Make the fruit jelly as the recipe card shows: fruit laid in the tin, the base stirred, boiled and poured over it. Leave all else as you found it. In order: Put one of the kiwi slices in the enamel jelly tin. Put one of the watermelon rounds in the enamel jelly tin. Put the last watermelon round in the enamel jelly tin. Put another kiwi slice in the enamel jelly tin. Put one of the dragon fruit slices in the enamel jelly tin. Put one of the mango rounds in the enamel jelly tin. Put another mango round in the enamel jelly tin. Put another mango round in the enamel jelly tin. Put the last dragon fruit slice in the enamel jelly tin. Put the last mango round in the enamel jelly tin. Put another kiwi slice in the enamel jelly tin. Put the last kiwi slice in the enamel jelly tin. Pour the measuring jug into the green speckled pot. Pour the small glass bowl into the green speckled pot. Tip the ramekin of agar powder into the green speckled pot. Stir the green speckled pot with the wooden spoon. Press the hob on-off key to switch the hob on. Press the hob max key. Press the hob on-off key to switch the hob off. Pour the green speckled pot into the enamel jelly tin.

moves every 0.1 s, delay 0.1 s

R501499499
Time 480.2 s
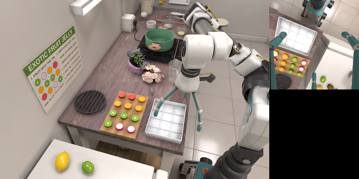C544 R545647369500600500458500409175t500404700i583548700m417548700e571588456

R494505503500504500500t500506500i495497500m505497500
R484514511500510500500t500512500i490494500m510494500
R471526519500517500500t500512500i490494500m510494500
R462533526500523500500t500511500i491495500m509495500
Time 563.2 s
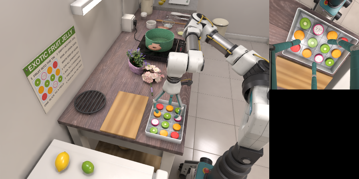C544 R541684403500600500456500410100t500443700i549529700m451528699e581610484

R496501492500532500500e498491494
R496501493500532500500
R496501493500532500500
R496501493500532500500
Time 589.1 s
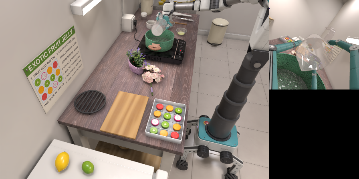C544 R544646555469486406406489533081t500454699i541524700m460523699e647623592

hold
hold
hold
hold
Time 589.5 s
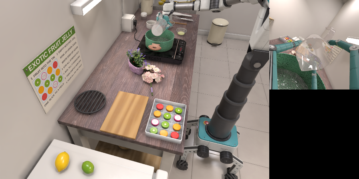C544 R544646555469486406406489533081t500454699i541524700m460523699e647623592

hold
hold
hold
hold
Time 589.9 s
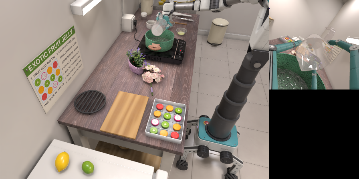C544 R544646555469486406406489533081t500454699i541524700m460523699e647623592

hold
hold
hold
hold
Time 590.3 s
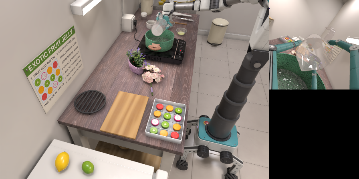C544 R544646555469486406406489533081t500454699i541524700m460523699e647623592

hold
hold
hold
hold
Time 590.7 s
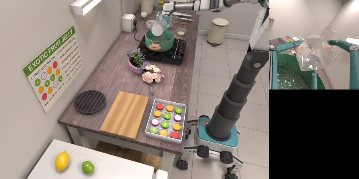C544 R544646555469486406406489533081t500454699i541524700m460523699e647623592

hold
hold
hold
hold
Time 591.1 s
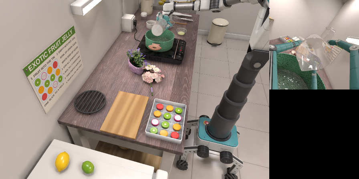C544 R544646555469486406406489533081t500454699i541524700m460523699e647623592

hold
hold
hold
hold
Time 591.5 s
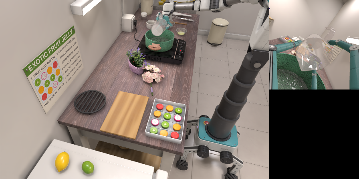C544 R544646555469486406406489533081t500454699i541524700m460523699e647623592

hold
hold
hold
hold
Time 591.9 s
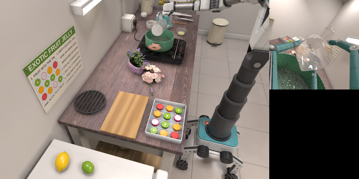C544 R544646555469486406406489533081t500454699i541524700m460523699e647623592

hold
hold
hold
hold
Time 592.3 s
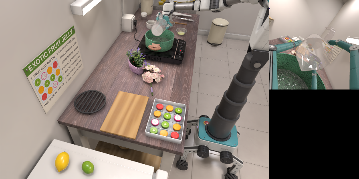C544 R544646555469486406406489533081t500454699i541524700m460523699e647623592

hold
hold
hold
hold
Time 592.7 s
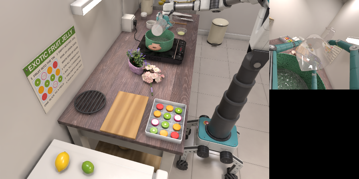C544 R544646555469486406406489533081t500454699i541524700m460523699e647623592

hold
R501496499507500498500
R502493499514500495500e512490510
R502488500522500492500e519484515
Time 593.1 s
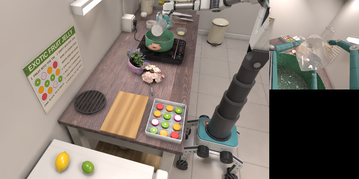C544 R543646555468493405406489532081t500454699i541524700m460523699e649621594

R503487500527500491500e520478517
R502484499531500490500
R502483493532500490500
R506481474532499492500
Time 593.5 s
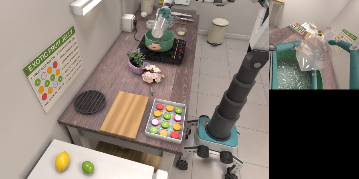C544 R544644555470529409405490528081t500454699i541524700m460523699e655611601

R511479454531497493500
R515481439530495494500
R516484432529494494500
R516489430529494494500
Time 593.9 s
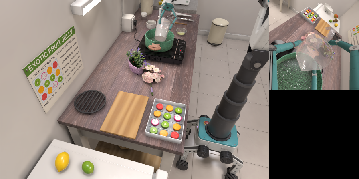C544 R549640539478562425403489519081t500454699i541524700m460523699e656602604

R516493429529494494500
R516503431528495495500
R515513434527495495500
R514526439525495495500
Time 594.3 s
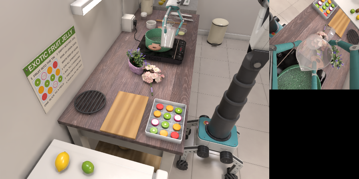C544 R555642516488585450401491509081t500454699i541524700m460523699e640600599

R513535443524495496500e445509469
R513541445522496496500e446509464
R513542446522496496500e446507460
R513543447522496496500e445508452
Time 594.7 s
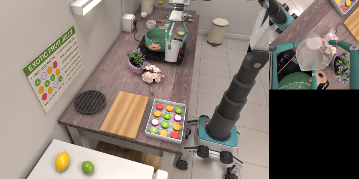C544 R560657499495597475400495501081t500454699i541524700m460523699e619604587

R513543448521496496500
R511540456517497497500
R509537467513497498500
R506533482
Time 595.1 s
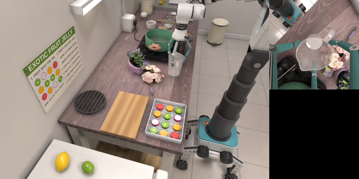C544 R564672484500600497400500496081t500454699i541524700m460523699e603608569

R503528492503499500500
R501517498
R501508499
hold
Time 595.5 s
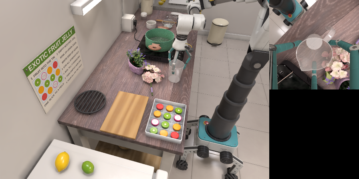C544 R564679483500600500400500496081t500454699i541524700m460523699e603612566

R501499499
hold
R501499499501500500500
hold
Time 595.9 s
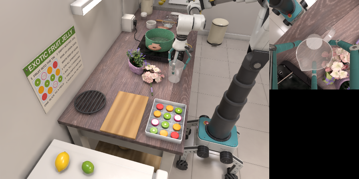C544 R564680483500600500400500496081t500454699i541524700m460523699e603612566

hold
hold
hold
hold
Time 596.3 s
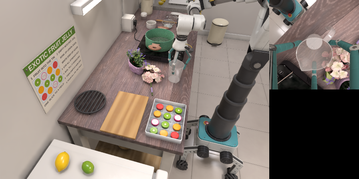C544 R564680483500600500400500496081t500454699i541524700m460523699e603612565

R500498498t500511499i486492498m514492498
Rt500503500i496498500m504498500
R500497499t500499500i501500500m499500500
R501497499t500499500i501501500m499501500
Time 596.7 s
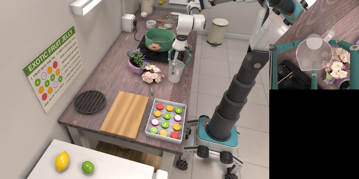C544 R564679483500600500400500496083t500453699i542525700m459524700e602612565

R501497499t500498500i501501500m498501500
R501495499t500498500i502501500m498501500
R501485499t500493500i505502500m495503500
R501473500t500490500i508504500m491505500
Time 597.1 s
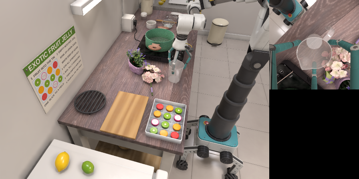C544 R564677483500600500400500496089t500449699i545527700m457526699e602611565

R501461506500499500500i506503500
R501456516500498500500
R502461531500496500500m499500500
R503471544500494500500e521477536
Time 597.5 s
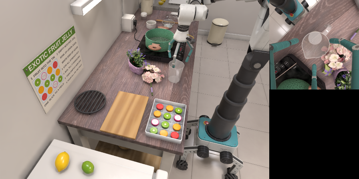C544 R564664488500600500400500493105t500441699i550530700m449530700e603604570

R504479552500493499500
R503483555500493499500
R503484555500493499500
R503485553501493500500
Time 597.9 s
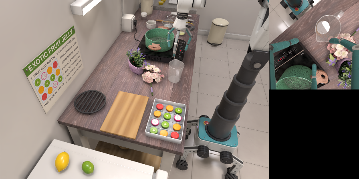C544 R565658507500600499401500485105t500441699i550529700m449529700e613597584

R503486548501493500500
R502488541501494500500
R502492526
hold
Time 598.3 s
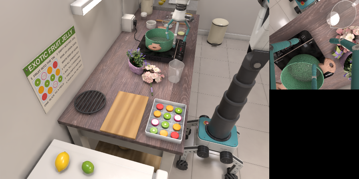C544 R566654523500600500402500478105t500441699i550530700m449529700e623594593

hold
hold
hold
hold
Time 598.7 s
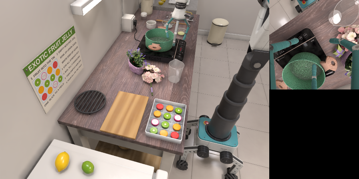C544 R566653523500600500403500478105t500441699i550530700m449529700e623593593

R500500499
hold
hold
hold
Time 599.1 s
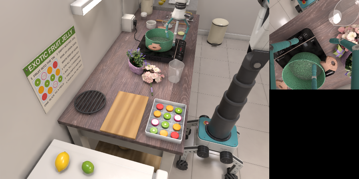C544 R566654524500600500403500478105t500441699i550530700m449529700e623594593

hold
R501499499
hold
hold
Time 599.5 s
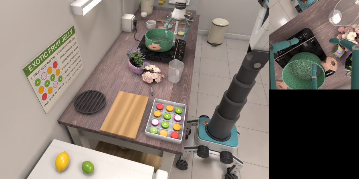C544 R566654524500600500403500478105t500441699i550530700m449529700e623594593

B500499500
B500496500
B500489500
B500480501
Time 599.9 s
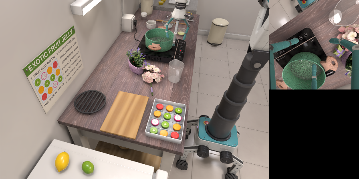C544 R566654525500600501403500478105t500441699i550530700m449529700e624594595

B500471501
B499463501
B499456501
B499450501
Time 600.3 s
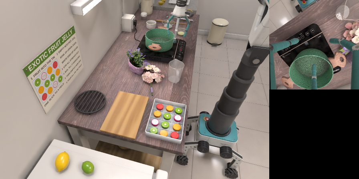C544 R570654538500600501403500477105t500441699i550530700m449529700e629593609

B500445501
B500440501
B500437502
B499434502
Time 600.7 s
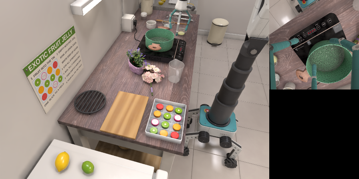C544 R578654563500600500403500477105t500441699i550530700m449529700e636594633

B499432502
B499431501
B500432501
B500434502
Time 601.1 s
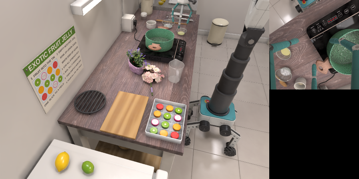C544 R586654591500600500403500477105t500441699i550529700m449529700e644594661

B499436502
B499440501
B499446501
B500452501
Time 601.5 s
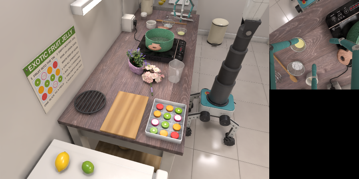C544 R593654615500600500403500476105t500441699i550530700m449529700e650594684

B500458501
B500465501
B499473501
B500481501
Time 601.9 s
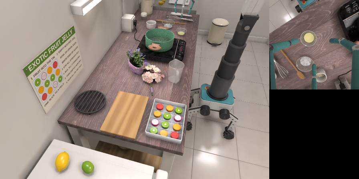C544 R597654629500600500403500476105t500441699i550529700m449529700e653594698

B500490500
hold
hold
hold
